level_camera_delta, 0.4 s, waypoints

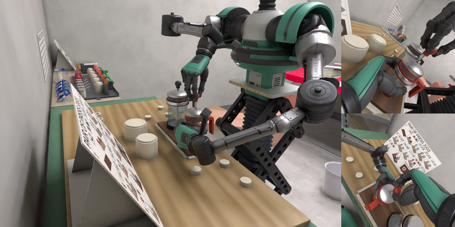R 94 248 825, 1 100 1, -64 1 -77, 18, tips 15 30 124, 24 62 125, 6 65 126, -10 41 57, -21 41 52. L 92 373 818, 44 24 86, 89 0 -46, 63, tips 15 -9 124, 24 -87 125, 6 -87 125, -10 -42 58, -22 -41 53. Base. Camera 466, 0 36 93, 100 -1 0

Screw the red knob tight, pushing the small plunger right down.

R500500499500545501485t499509497i500497499m500493497r500501499l500501499 L500500500500500500485t500488499i500507501m500507499r499500499l501500499 B500500500
